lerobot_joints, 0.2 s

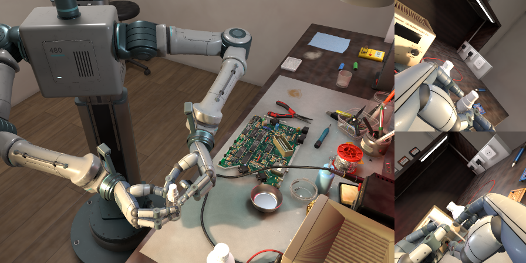R joints 60 3 107 73 -13 15 -28, 605 286 111, 2 100 -2, 100 -2 -2, 24, tips 14 29 121, 24 67 122, 5 67 123, -8 29 65, -17 31 56. L joints 141 93 30 119 5 18 -26, 604 296 143, 63 -74 -22, -76 -65 2, 12, tips 16 -26 122, 15 -69 123, 6 -36 87, -9 -32 78, -18 -32 70. Torso joints 732. Camera 1054 306 694, -76 6 -65, 7 100 0
{"right_j1.pos": 60.1, "right_j2.pos": 3.1, "right_j3.pos": 106.8, "right_j4.pos": 72.6, "right_j5.pos": -12.8, "right_j6.pos": 15.4, "right_j7.pos": -28.1, "right_grip.pos": 25, "right_thumb_x.pos": 14.3, "right_thumb_y.pos": 28.6, "right_thumb_z.pos": 121.5, "right_index_x.pos": 24.0, "right_index_y.pos": 67.3, "right_index_z.pos": 122.4, "right_middle_x.pos": 5.5, "right_middle_y.pos": 67.0, "right_middle_z.pos": 122.6, "right_ring_x.pos": -7.8, "right_ring_y.pos": 28.8, "right_ring_z.pos": 64.7, "right_little_x.pos": -16.6, "right_little_y.pos": 31.3, "right_little_z.pos": 56.5, "left_j1.pos": 140.9, "left_j2.pos": 93.3, "left_j3.pos": 30.1, "left_j4.pos": 118.6, "left_j5.pos": 5.4, "left_j6.pos": 18.3, "left_j7.pos": -25.8, "left_grip.pos": 13, "left_thumb_x.pos": 15.6, "left_thumb_y.pos": -25.5, "left_thumb_z.pos": 122.1, "left_index_x.pos": 14.9, "left_index_y.pos": -69.1, "left_index_z.pos": 123.0, "left_middle_x.pos": 6.3, "left_middle_y.pos": -36.1, "left_middle_z.pos": 86.5, "left_ring_x.pos": -8.5, "left_ring_y.pos": -31.7, "left_ring_z.pos": 78.4, "left_little_x.pos": -18.4, "left_little_y.pos": -32.3, "left_little_z.pos": 70.5, "t1.pos": 732.4}

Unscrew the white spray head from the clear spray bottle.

{"right_j1.pos": 60.1, "right_j2.pos": 3.1, "right_j3.pos": 106.8, "right_j4.pos": 72.6, "right_j5.pos": -12.8, "right_j6.pos": 15.5, "right_j7.pos": -28.1, "right_grip.pos": 9, "right_thumb_x.pos": 18.8, "right_thumb_y.pos": 64.7, "right_thumb_z.pos": 103.5, "right_index_x.pos": 21.1, "right_index_y.pos": 49.8, "right_index_z.pos": 117.0, "right_middle_x.pos": 5.1, "right_middle_y.pos": 47.0, "right_middle_z.pos": 113.8, "right_ring_x.pos": -8.1, "right_ring_y.pos": 28.8, "right_ring_z.pos": 63.1, "right_little_x.pos": -16.6, "right_little_y.pos": 30.9, "right_little_z.pos": 57.8, "left_j1.pos": 140.6, "left_j2.pos": 93.7, "left_j3.pos": 30.6, "left_j4.pos": 118.9, "left_j5.pos": 6.4, "left_j6.pos": 18.6, "left_j7.pos": -27.1, "left_grip.pos": 13, "left_thumb_x.pos": 15.4, "left_thumb_y.pos": -25.6, "left_thumb_z.pos": 122.1, "left_index_x.pos": 14.8, "left_index_y.pos": -69.0, "left_index_z.pos": 123.5, "left_middle_x.pos": 6.2, "left_middle_y.pos": -36.2, "left_middle_z.pos": 86.7, "left_ring_x.pos": -8.5, "left_ring_y.pos": -31.6, "left_ring_z.pos": 78.2, "left_little_x.pos": -18.3, "left_little_y.pos": -32.7, "left_little_z.pos": 71.2, "t1.pos": 732.4}
